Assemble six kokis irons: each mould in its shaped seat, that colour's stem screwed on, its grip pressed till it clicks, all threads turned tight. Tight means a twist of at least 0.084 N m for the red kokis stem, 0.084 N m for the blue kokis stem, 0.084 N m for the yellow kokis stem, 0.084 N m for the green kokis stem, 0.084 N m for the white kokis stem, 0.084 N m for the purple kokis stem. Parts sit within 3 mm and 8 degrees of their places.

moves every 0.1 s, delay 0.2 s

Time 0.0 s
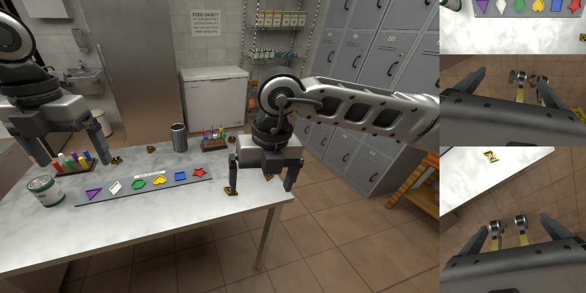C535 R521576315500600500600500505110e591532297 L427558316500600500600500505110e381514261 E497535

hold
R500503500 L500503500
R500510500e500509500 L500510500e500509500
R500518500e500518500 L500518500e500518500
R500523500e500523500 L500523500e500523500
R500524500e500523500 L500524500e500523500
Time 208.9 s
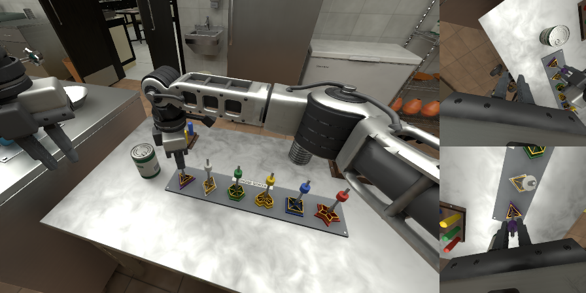C543 R473591329500600500516500401018e539536300 L432557300500600500583500556020e375515257 E503543

R500500500499557500500
R500500500499557500500e499507499
R500500500500556500500
R500500500500556500500
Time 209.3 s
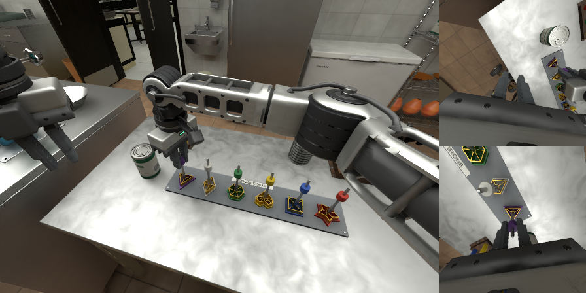C543 R473591329500600500438500422018e539537300 L432557300500600500583500556020e375515257 E503543

R500500500500557500500
R500500500500557500500
R501500500500553500500
R500500500500534500500
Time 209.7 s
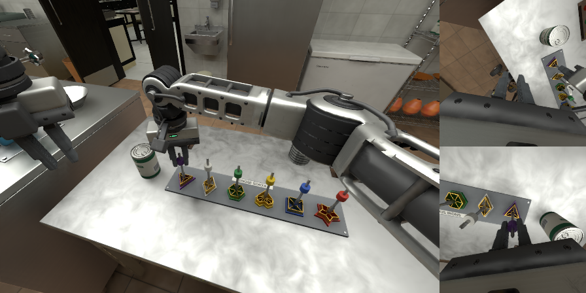C543 R473591329500600500400500493018e539539300 L432557300500600500583500556020e375515257 E503543

hold
R500500500500504499500
hold
hold
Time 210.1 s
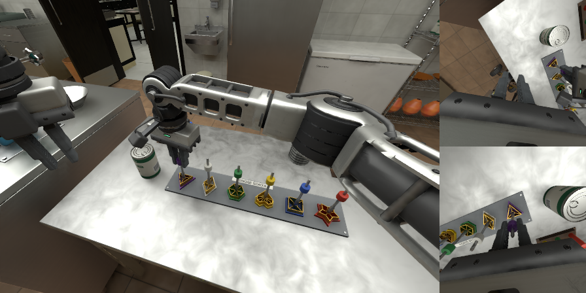C543 R473591329499600500409499542018e539540300 L432557300500600500583500556020e375515257 E503543

R501500500500501500510
hold
hold
hold
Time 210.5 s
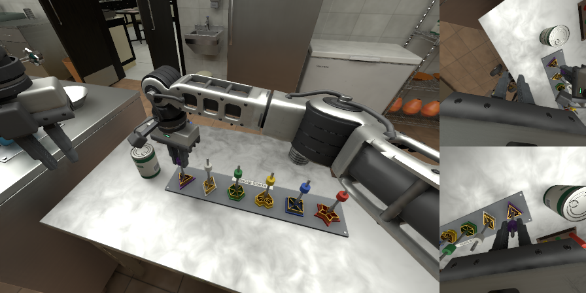C543 R473591329500600500409500542028e539539300 L432557300500600500583500556020e375515257 E503543

R499499500
R500491500
R500480500
R500467500
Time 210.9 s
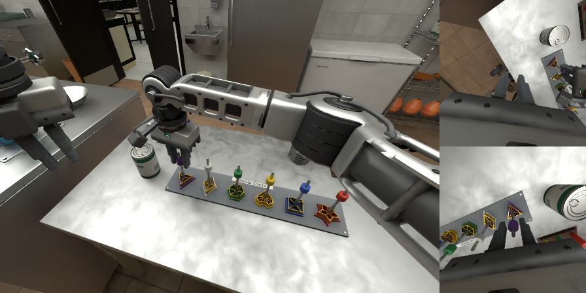C543 R473590329500600500410500543028e539539300 L432557300500600500583500556020e375515257 E503543

R502457499
R511453496e511473502
R522455493e524471503
R534465489e538474503
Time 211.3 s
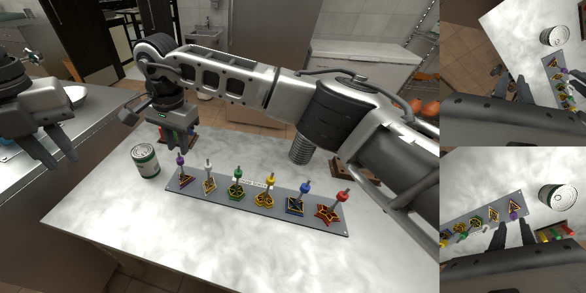C543 R474575328500600500410499543028e539533300 L432557300500600500583500556020e375515257 E503543

R543476485e548476501
R549486483e554479497
R551492482e553486494
R551495481
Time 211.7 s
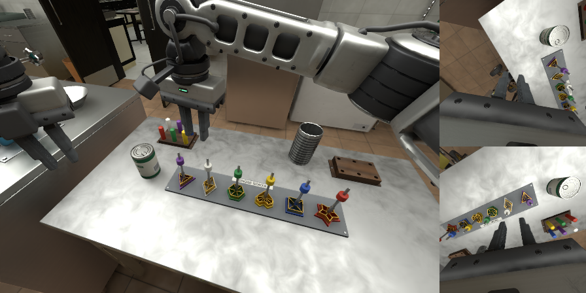C543 R489561323500600501410499543028e554521302 L432557300500600500583500556020e375515257 E503543

R551497481
R552497482
R552497482
R552497482e549493473
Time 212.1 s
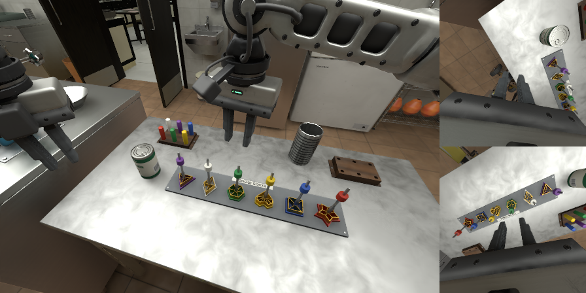C543 R511559315499600501410499543028e577518298 L432557300500600500583500556020e375515257 E503543

R552497482e546492469
R552496482e543499467
R551497482e541506465
R551497482e539507461
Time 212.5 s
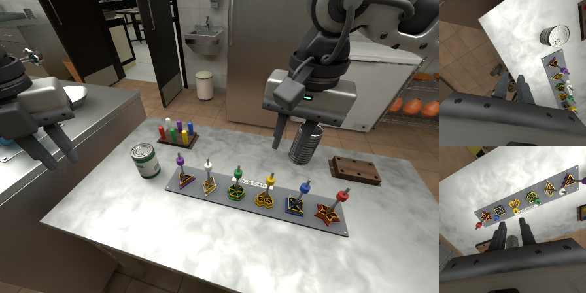C543 R533557308500600501410499543028e598516287 L432557300500600500583500556020e375515257 E503543

R551496482e535506458
R551496482
R549497483
R544499485
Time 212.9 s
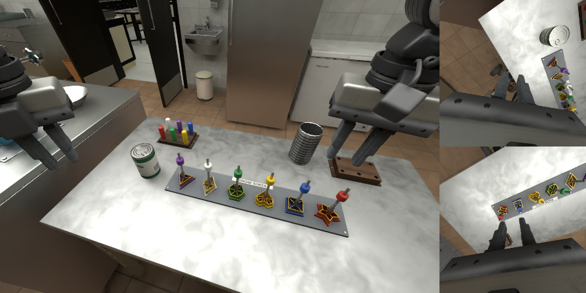C543 R555556300499600501410499543028e615519270 L432557300500600500583500556020e375515257 E503543

R535500488
R523505492
R512509496
R505507499
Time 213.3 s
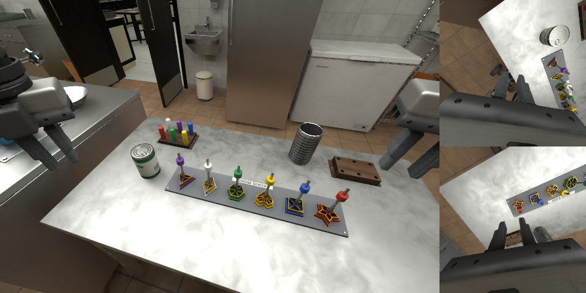C543 R572555294499600500410499543028e625523252 L432557300500600500583500556020e375515257 E503543

R501503500
hold
hold
B500500499
B500500491
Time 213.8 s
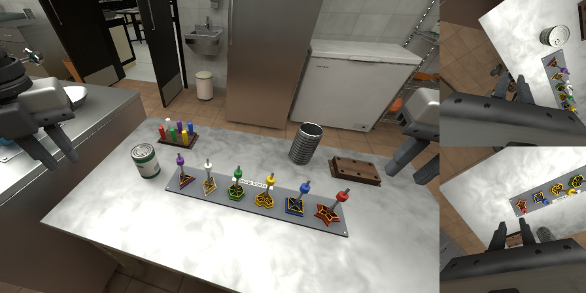C543 R574558293500600500410500543028e627525248 L432557300500600500583500556020e375515257 E503543

B500500476
B500500459
R501500499 L501500501 B500500445
B500500437
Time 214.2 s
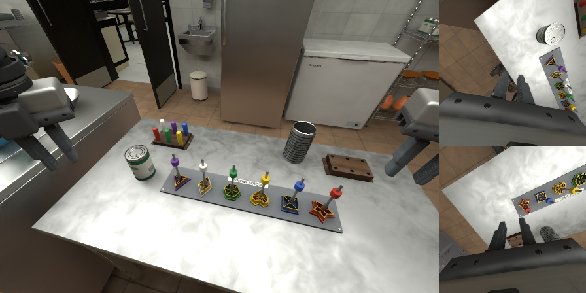C543 R574558293500600500410500543028e626525251 L432557300500600500583500555020e375515255 E503543

B500500433
B500500433
B500500439
B500500450
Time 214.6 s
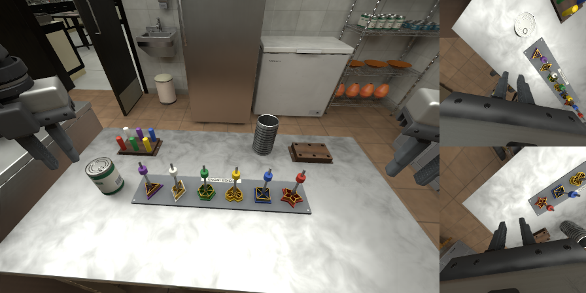C543 R574558293500600500410500543028e626525252 L432557300500600500583500556020e374515254 E503543

B500500465
B500500482
hold
R499500501 L499500499
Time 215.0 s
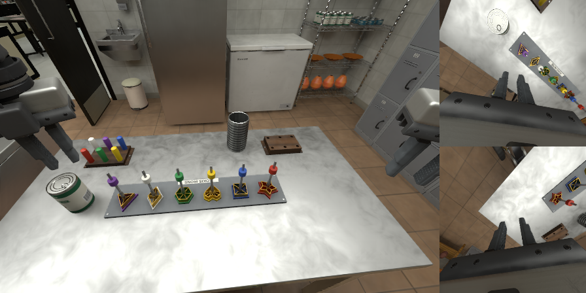C543 R574558293500600500410500543028e626525249 L432557300500600500583500556020e375515256 E503543

hold
hold
hold
L495503507500499500515
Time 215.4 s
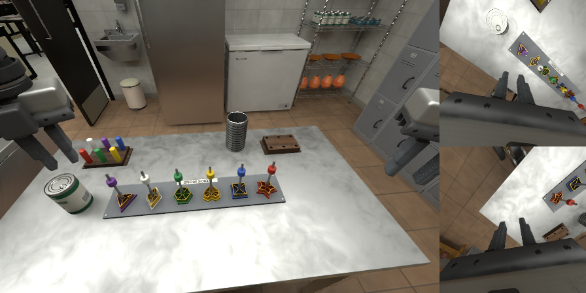C543 R574558293500600500410500543028e627525249 L432557300500600500583500556020e375515257 E503543

L490507515500497500500
L484512524500496500500
L479515531500496500500
L475517537500495500500
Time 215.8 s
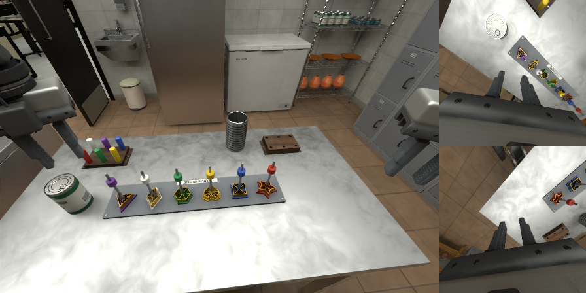C543 R574558293500600500410500543028e627525249 L429559304500600500582500558035e375516257 E503543

L473518540500495500500
L472519540500495500500
L472519540501495501500e507498515
L473519540501495501500e509496517
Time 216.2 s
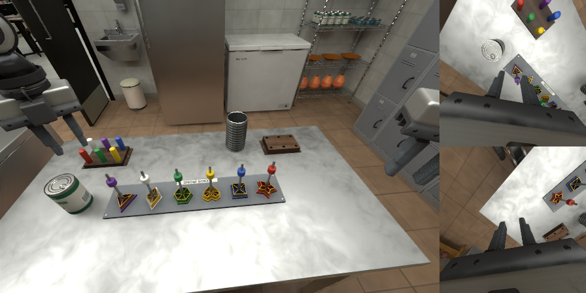C543 R574558293500600500410500543028e627525249 L418567320501600499577500563035e376518260 E503543

L473518541501496500500
L473518541500496500500
L473518541501495500500
L474518540501495500500
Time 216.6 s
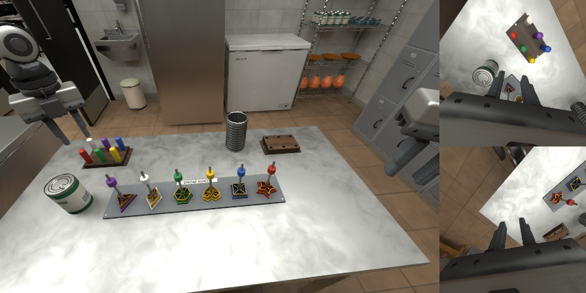C543 R574558293500600500410500543028e627525249 L406575337500600499573500569035e380517268 E503543

L475518538501495500500
L479517533501495500500
L483516527501495501500
L490515517501496501500
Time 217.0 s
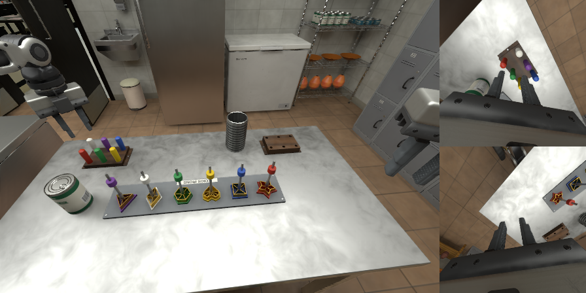C543 R574558293500600500410500543028e627525249 L394583353501600499567500574035e388520280 E503543

L496513509500497500500
L499507503
L500502501
hold
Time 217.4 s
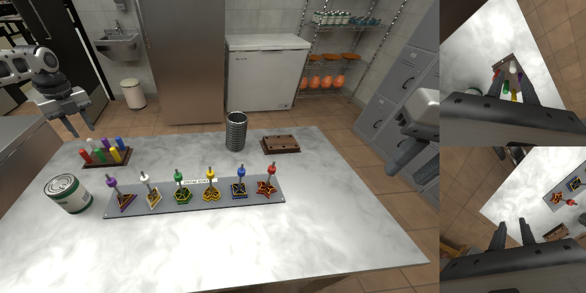C543 R574558293500600500410500543028e627525249 L390589359500600499563500578035e395524288 E503543

hold
L499508500
L498516500
L499521500
L500521500e502507501
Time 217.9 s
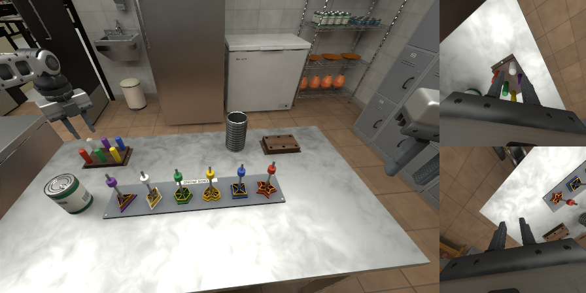C543 R574558293500600500410500543028e626525249 L390591359500600499563500578035e395525288 E503543

L500519500e503505503
L500516500
L500511501
L500507500
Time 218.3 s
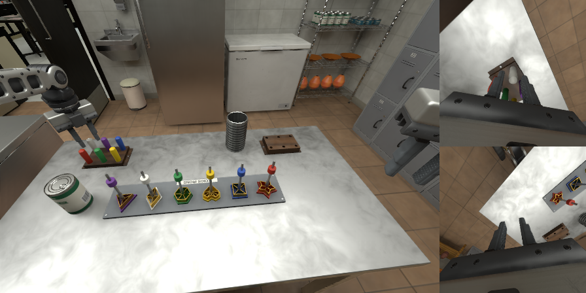C543 R574558293500600500410500543028e627525249 L390600359500600499563500578035e396529289 E503543

hold
L500501500
hold
L500500500501500500465
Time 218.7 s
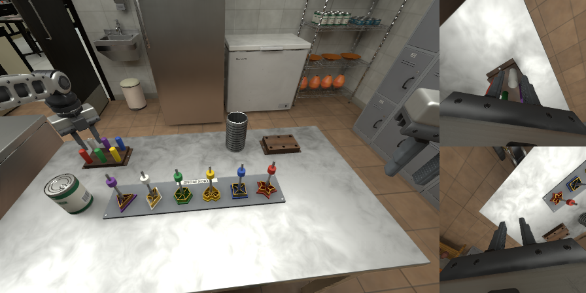C543 R574558293500600500410500543028e627525249 L390602359500600499563500578035e396530290 E503543

hold
hold
hold
hold
hold
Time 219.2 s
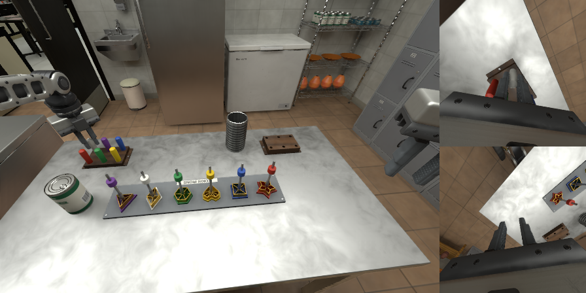C543 R574558293500600500410500543028e627525249 L390602359500600500563500578016e396530289 E503543

L500491500
L501481500
L502468499
L504460497
L512457491
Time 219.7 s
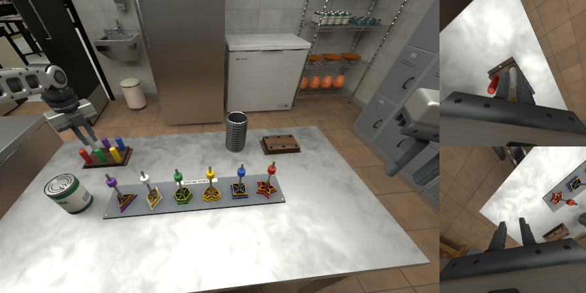C543 R574558293500600500410500543028e627525249 L390597359500600500563500578016e395528289 E503543

L522460484499500500500e489477486
L530467478e487480481
L535474474e487485481
L538480472e489488483
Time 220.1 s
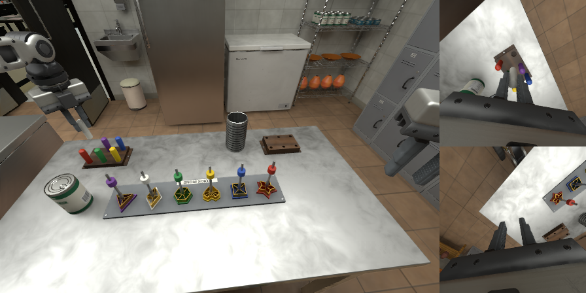C543 R574558293500600500410500543028e627525249 L397579355500600500563500578016e391520284 E503543

L539484471
L540487470
L541488470
L541488470
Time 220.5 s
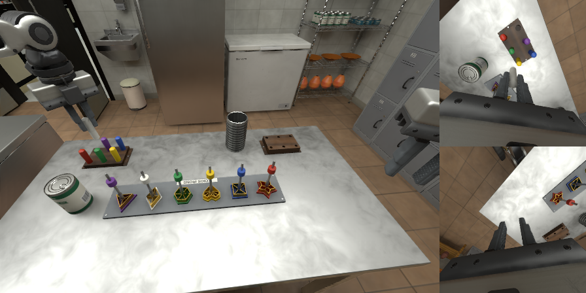C543 R574558293500600500410500543028e626525249 L413571343500600500563500578016e386514276 E503543

L541488471
L541487471e504488500
L541487470
L540488470
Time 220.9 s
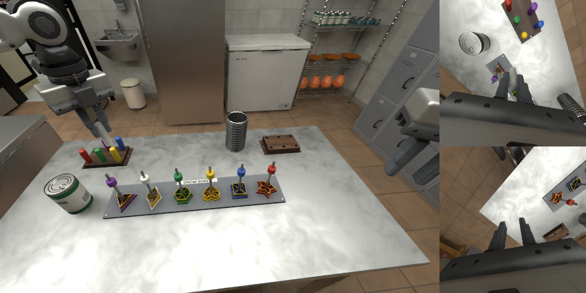C543 R574558293500600500410500543028e627525249 L431565330500600500563500578016e385512274 E503543

L538490472
L534495476
L527502481
L517508488
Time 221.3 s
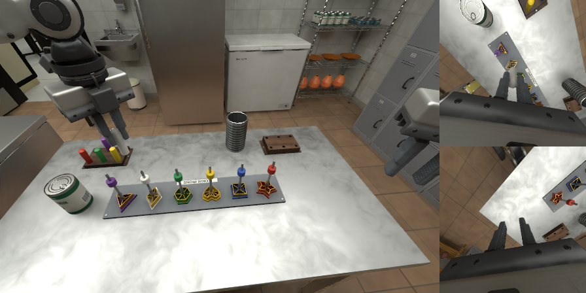C543 R574558293500600500410500543028e627525249 L447561318500600500563500578016e388507276 E503543

L508511495
L502508498
hold
hold
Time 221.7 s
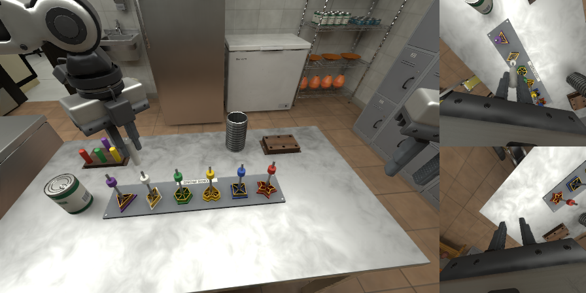C543 R574558293500600500410500543028e627525249 L454564313500600500563500578016e391506278 E503543

hold
L499508501e501499500
L499515502
L500518501
L500517500
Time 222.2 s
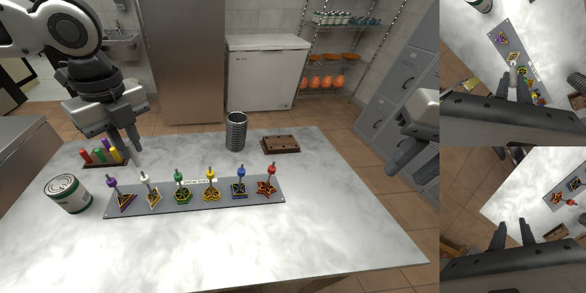C543 R574558293500600500410500543028e627525249 L454565313500600500563500578016e391506278 E503543

L500515500
L500513500
L500510500
L500508500
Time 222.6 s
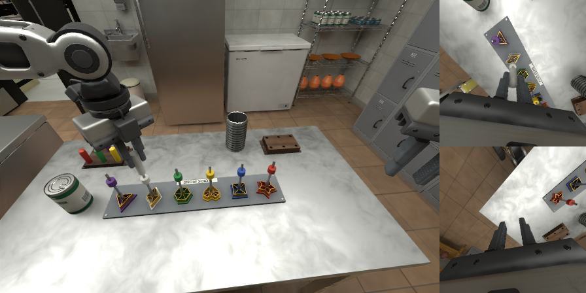C543 R574558293500600500410500543028e627525249 L454573314500600500563500578016e391508279 E503543

L500506500
L500504500
hold
hold
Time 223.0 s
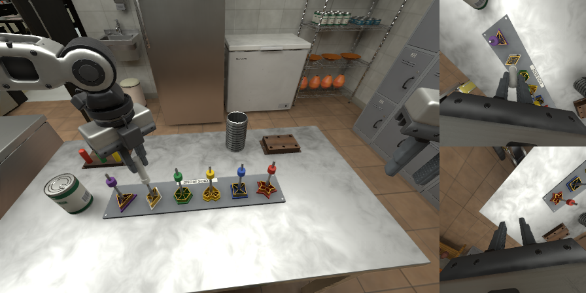C543 R574558293500600500410500543028e627525249 L454576313500600500563500578016e391510280 E503543

L500507500
L500511500
L500516500
L499520500
L499523500
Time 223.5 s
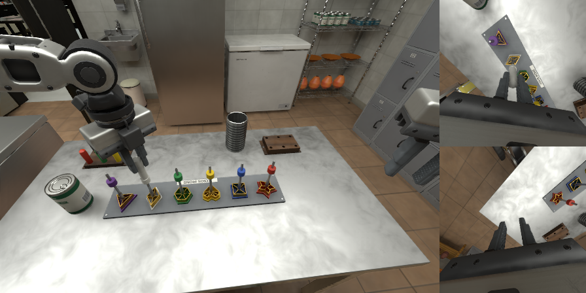C543 R574558294500600500410500543028e626525249 L454577314500600500563500578016e391510281 E503543

L499526500
L499502502500500500500
hold
hold
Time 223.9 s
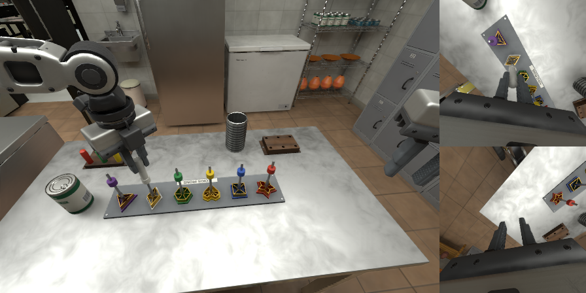C542 R574558294500600501410499543028e626525249 L453577314500600501563500578016e390510281 E503543

hold
hold
L500500500500500500500
L500499500
hold
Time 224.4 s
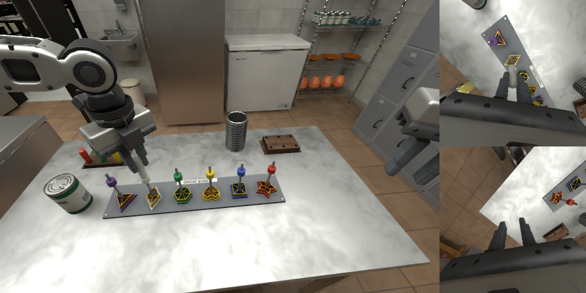C543 R574558293500600500410500543028e627525249 L454576314500600500563500578016e391510280 E503543

L500499499
hold
L500499500
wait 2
L500499500
L500498500
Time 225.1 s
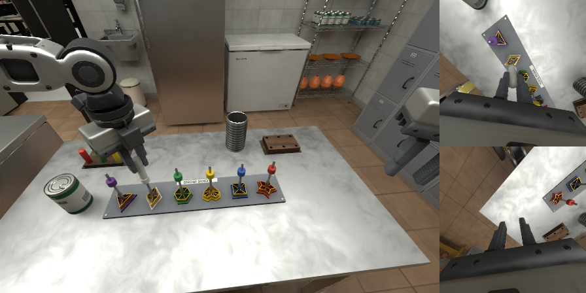C543 R574558293500600500410500543028e626525249 L454576314500600500563500578016e390510280 E503543

L500498500
hold
hold
L500501500
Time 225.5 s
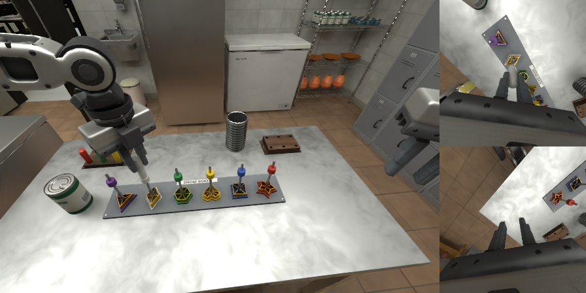C543 R574558293500600500410500543028e627525249 L454576314500600500563500578016e390510280 E503543

L500502500
L500503500
L500502500500500500514
hold
hold
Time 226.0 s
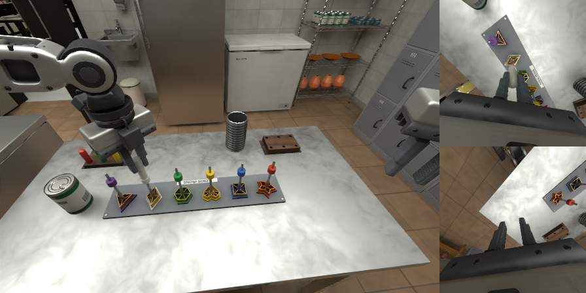C543 R574558293500600500410500543028e627525249 L454577314500600500563500578017e391510280 E503543

hold
L500498500
L500490500
L500479500
L499465501
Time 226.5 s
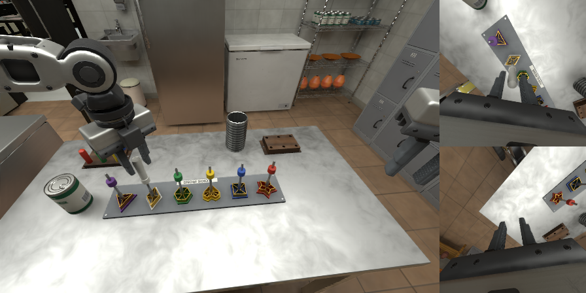C543 R574558293500600500410500543028e627525249 L454576314500600500563500578030e391510280 E503543

L494457504500500500505e500484492
L481466513
L467482522
L458501528
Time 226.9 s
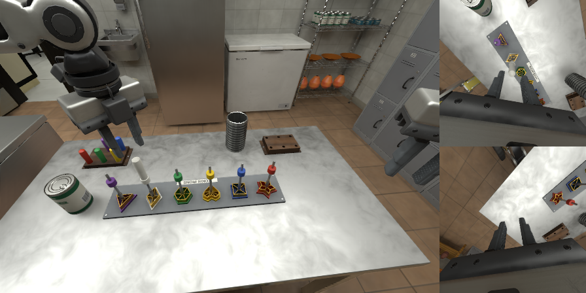C543 R574558293500600500410500543028e626525249 L452561315500600501563499578035e390506278 E503543

L457515529
L457524528
L458526528e495512498
L458526528e498509501
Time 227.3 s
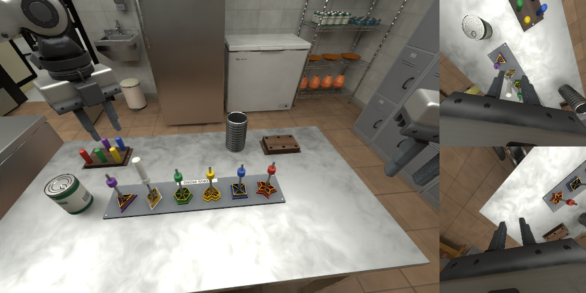C543 R574558293500600500410500543028e627525249 L434563327501600500563500578035e386510274 E503543

L459526529
L459527528
L461527527
L468527523
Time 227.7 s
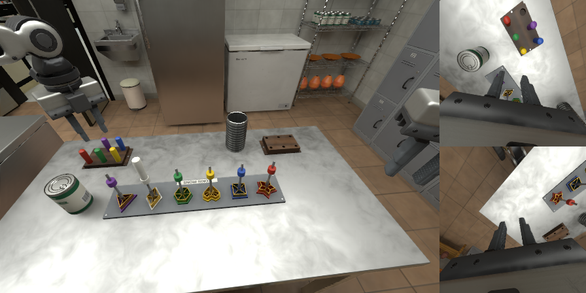C543 R574558293500600500410500543028e627525249 L416574339501600500563500578035e384515274 E503543

L476526517
L486522510
L494517505
L499509502
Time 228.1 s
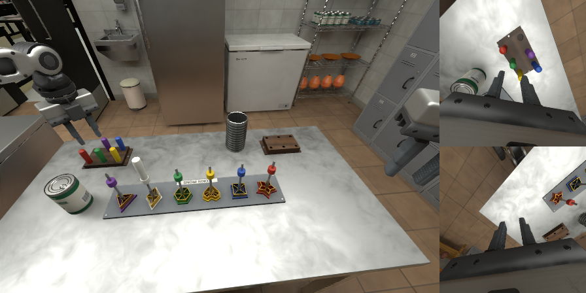C543 R574558293500600500410500543028e627525249 L403585347500600500563500578035e386520277 E503543

hold
hold
L501509499
L501517498e501501502
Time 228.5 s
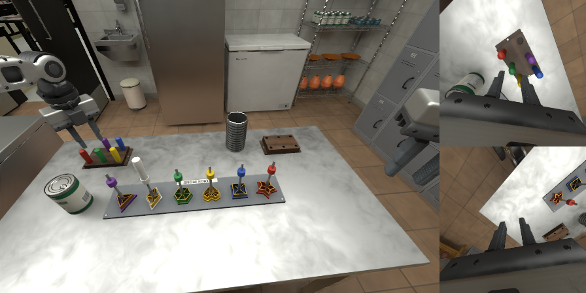C543 R574558293500600500410500543028e627525249 L403589348500600500563500578035e386522278 E503543

L501522499e502503503
L501521500500500500500
L500520500
L499515500
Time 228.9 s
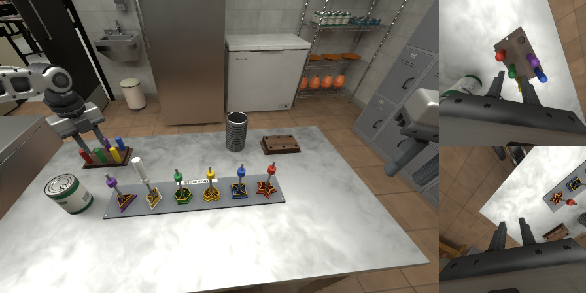C543 R574558293500600500410500543028e626525249 L403596348500600500563500578035e386522279 E503543

L500510500
L500507500
L500504500
hold
